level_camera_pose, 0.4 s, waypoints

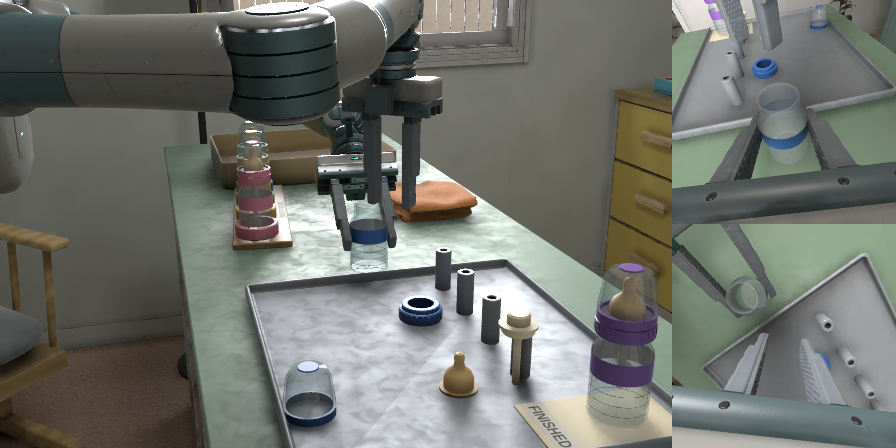R 70 305 1044, 0 100 0, 85 0 -52, 42. L 42 391 1113, 11 50 -86, -99 0 -13, 56. Base. Camera 442, -1 31 95, 100 2 0
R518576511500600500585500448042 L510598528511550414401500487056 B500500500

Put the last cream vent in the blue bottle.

R535579469500600500595500469042 L510598528512550414401500487050
